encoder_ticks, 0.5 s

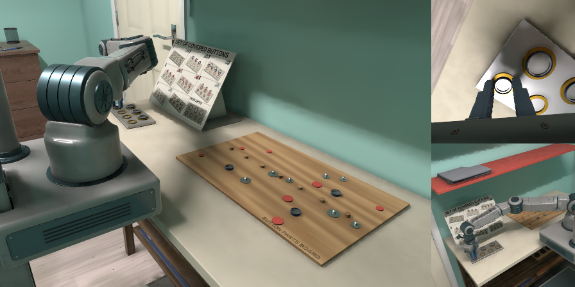R joints -43 87 78 49 -80 82 54, 341 638 29, 0 1 -100, 61 -79 0, 24. Torso joints 511. Base. Camera -82 -683 484, 52 74 -43, 83 -56 2
1555,3042,2932,2606,1137,2982,2658,24,511,0,0,2048

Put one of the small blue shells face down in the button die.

1553,3042,2932,2600,1137,2983,2655,35,511,0,0,2048
